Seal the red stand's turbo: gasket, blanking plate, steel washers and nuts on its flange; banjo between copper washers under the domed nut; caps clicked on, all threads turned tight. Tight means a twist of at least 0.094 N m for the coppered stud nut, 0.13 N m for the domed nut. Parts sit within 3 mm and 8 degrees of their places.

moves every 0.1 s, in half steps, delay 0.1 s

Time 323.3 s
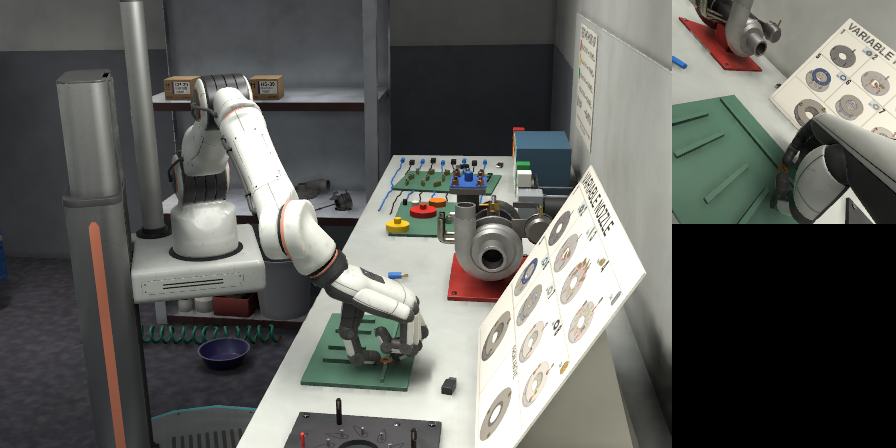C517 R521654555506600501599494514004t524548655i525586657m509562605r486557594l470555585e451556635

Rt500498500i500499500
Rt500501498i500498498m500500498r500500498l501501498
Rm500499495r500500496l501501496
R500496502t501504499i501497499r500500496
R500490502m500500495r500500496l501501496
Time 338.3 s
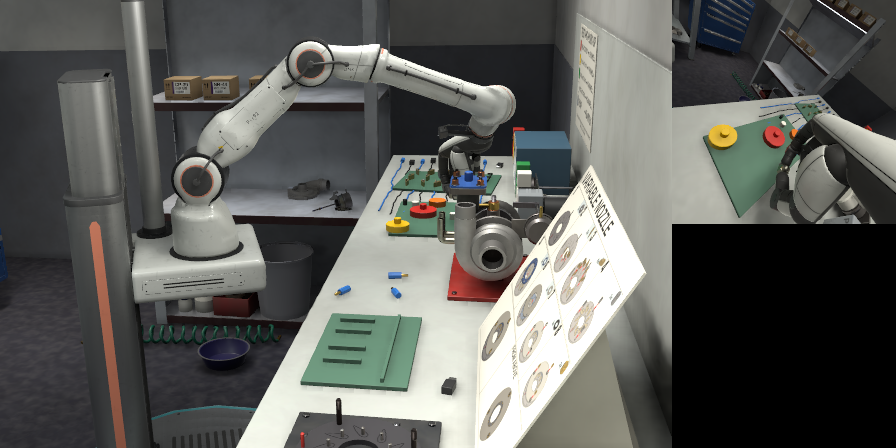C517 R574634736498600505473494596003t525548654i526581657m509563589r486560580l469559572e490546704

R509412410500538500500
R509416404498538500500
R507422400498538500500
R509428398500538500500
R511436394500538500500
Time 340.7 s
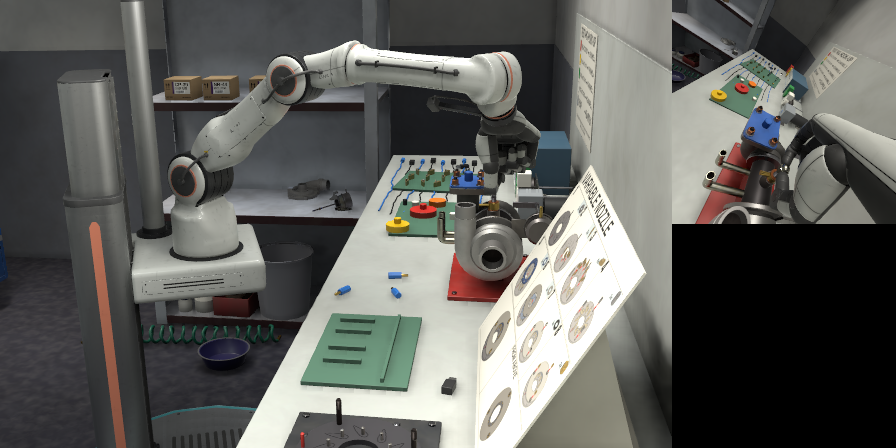C517 R582610652502600505540494591003t525548654i526581657m509563589r486560580l469559572e484550669

R498498502
hold
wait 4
R498502502
R498506502
R500506502
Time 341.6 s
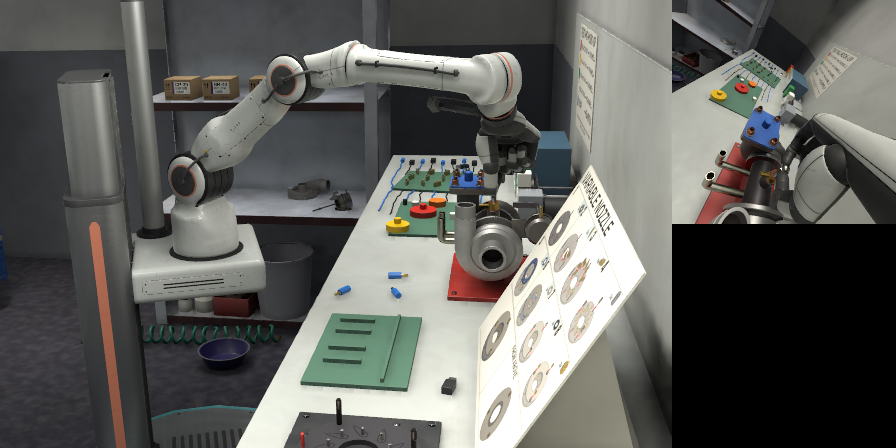C517 R583610652502600505540494591003t525548654i526581657m509563589r486560580l469559572e484550669

R500506502
R500504504
R498504504
R498504502
R498506500
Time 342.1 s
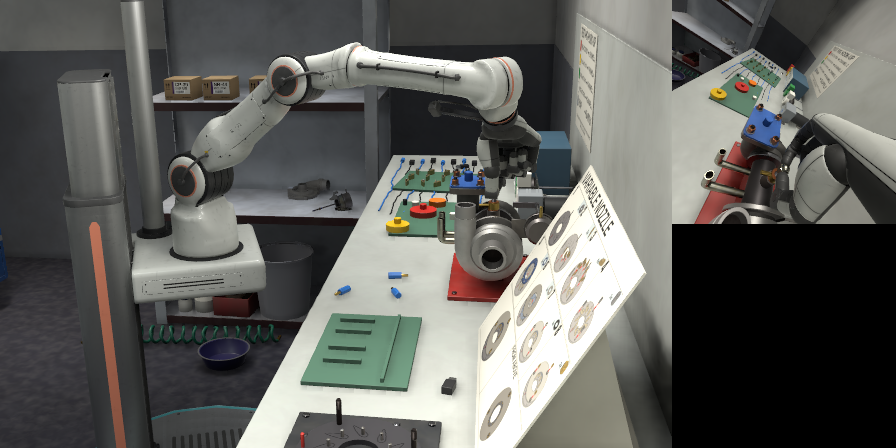C517 R583612653502600505540494592003t525548654i526581657m509563589r486560580l469559572e484551669

R498506500
R496504502
R498500502
hold
hold
R498500500500518498500t502507497m500501500r499501500
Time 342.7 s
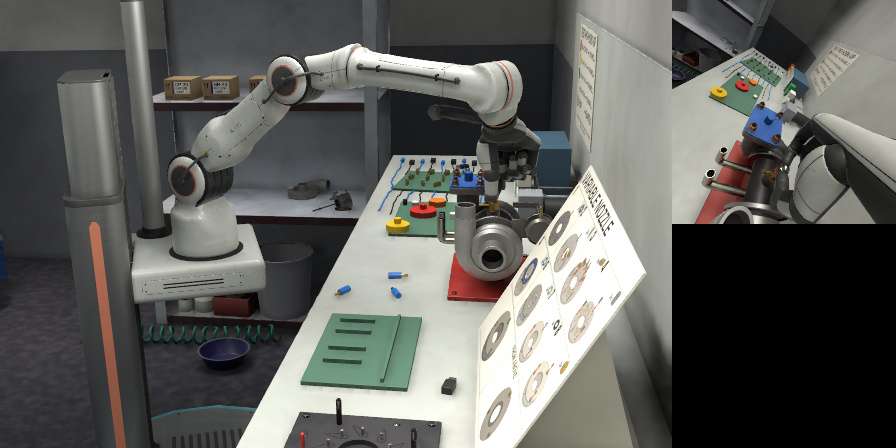C517 R583614652502600506540494591003t525548654i526581656m509563589r486560580l469559572e484551669

R498500500500538498500t502509497i501493497
R496498500500556500500
R496498500500568500500r500501499
R496498500498578498500
R496498500498580498500
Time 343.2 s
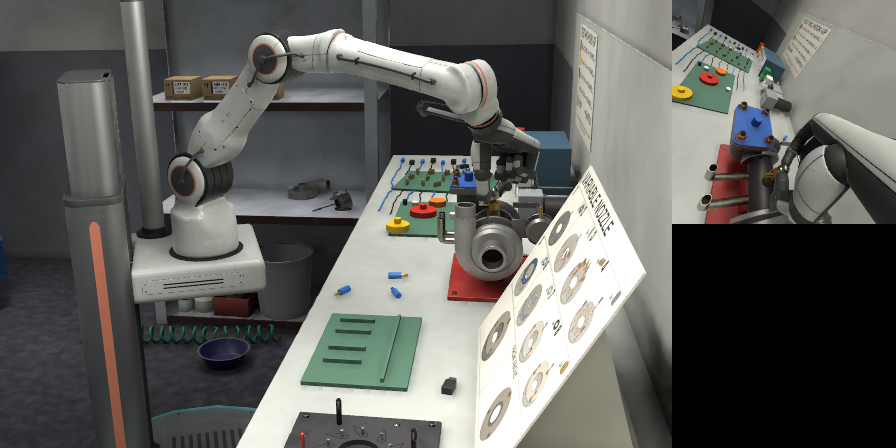C517 R583614652503600505571495570003t525548654i526581656m509564589r485561580l469559572e473538675

R494498500498576498500
R496498502498570498500
R496498502496562498500
R496500502496554498500
R496500502496548498500
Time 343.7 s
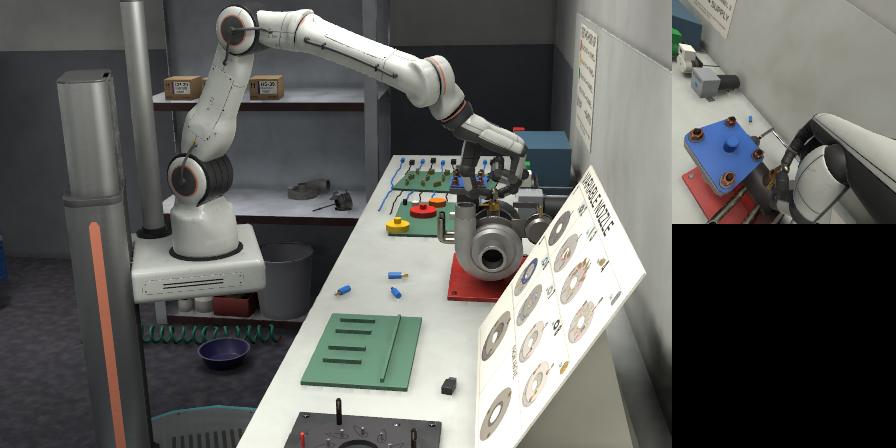C517 R582614651505600502599495510003t525548654i526581657m509564589r486561579l469559572e457526687

R496498502498544500500
R498500502498540500500
R498500502496536500500
R498500502496536500500
R498500502498536500500
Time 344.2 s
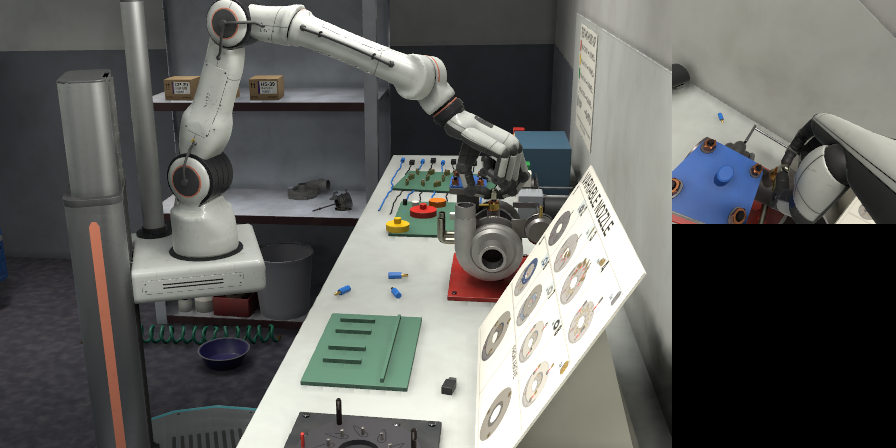C517 R582614651505600498594495467003t525549654i526581657m509564589r486561579l469559572e452523694

R498500502498534500500
R498500502498528502500
R498500502498518502500
Ri502492496
hold
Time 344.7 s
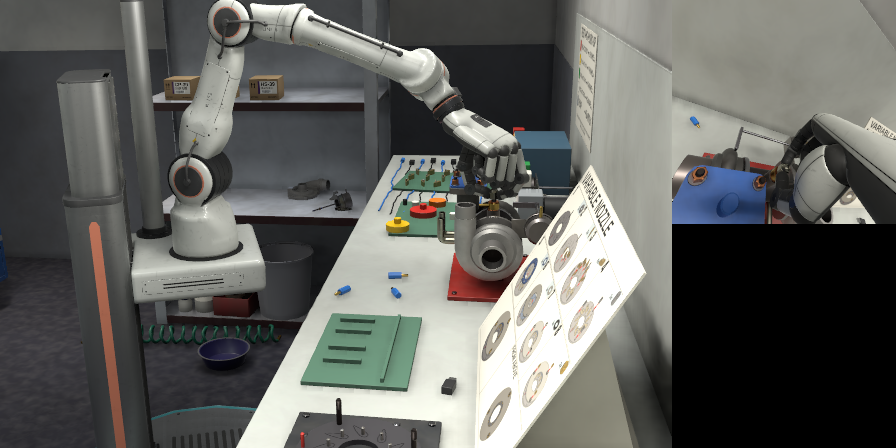C517 R581614651505600497584495446003t525549654i526581657m509564589r486561579l469559572e452523695

hold
Rt501505498i500495497
Rt500501500i500499500
Rt500499500i500501500
Rt500498500i500501500
Rt500498500i500502500
Rt501497500i500502500
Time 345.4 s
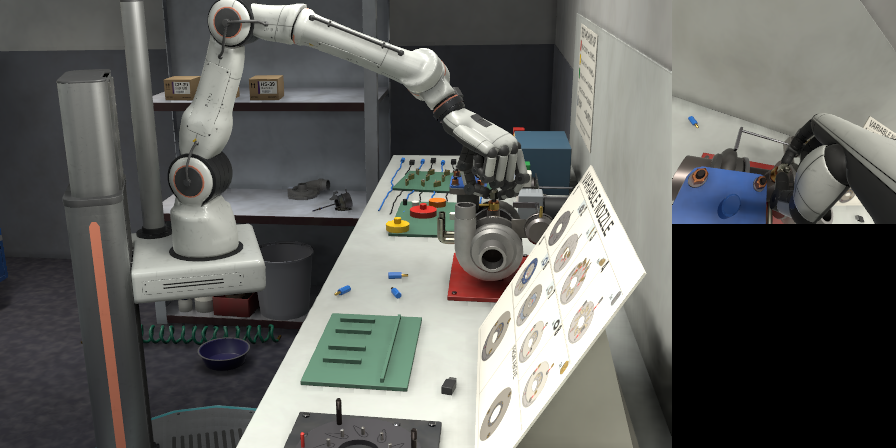C517 R581614651504600496584495445006t525547654i526583657m509564589r486561579l469559572e453523695

Rt500493500i499509499m500499505r500498503l500499502
Rt499488501i498513500m500499508r500499505l500499505
Rt497485506i497516502m500500508r500496507l501496506
Rt495486514i497516512m499500508r500498508l501498507
Rt497486519i498512520m499499507r500500505l500500505
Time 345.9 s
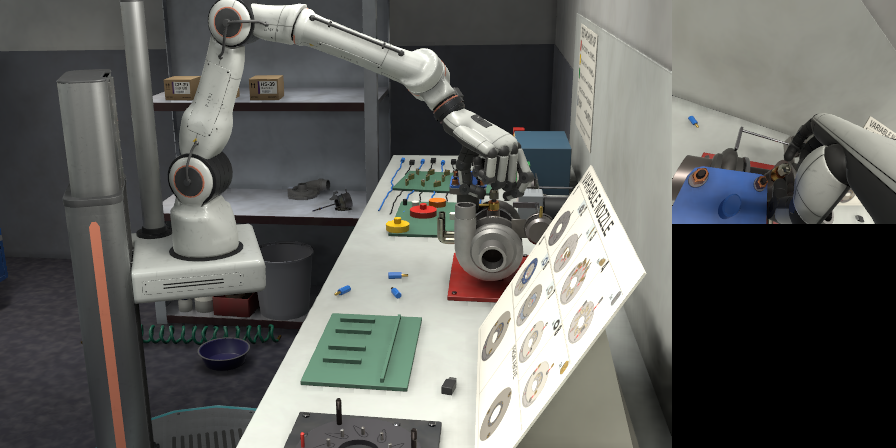C517 R582614651504600496584495445029t523531659i523600659m509563598r486558586l469556578e453523695

Rt502486515i500510515m500498506r500501505l501500505
Rt501492507i500505507r500500503
Ri500506502
Rr500499502
Rt500499500l500500501
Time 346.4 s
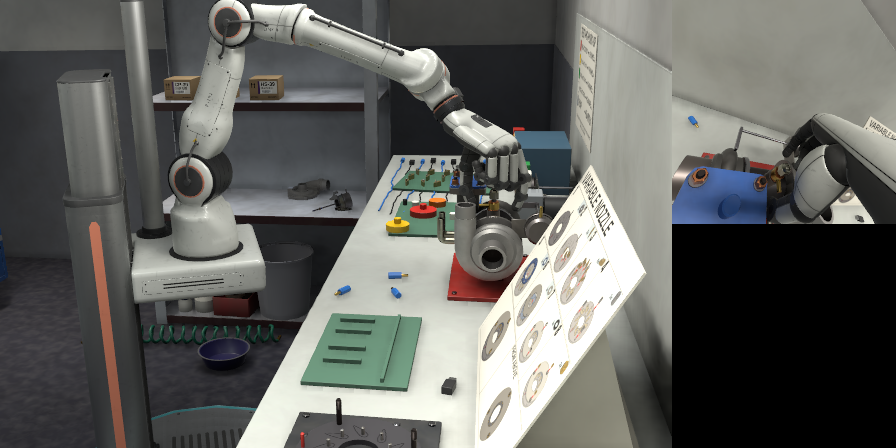C517 R582614651504600496584495445050t522517677i522615678m509561605r486558592l470555584e453523695

R498496500t500499500
R498490500
R498484500
R498480500
R498476500
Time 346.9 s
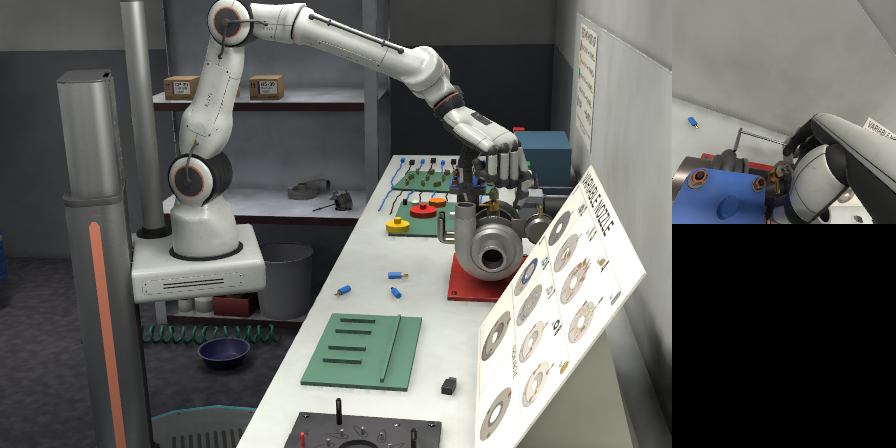C517 R582612651504600496584494445052t521516676i522617678m509561605r486557594l469555585e452523696

R498468500
R498466502500496500500
R498468502500490498500
R498470500500484498500
R498472498500482500500
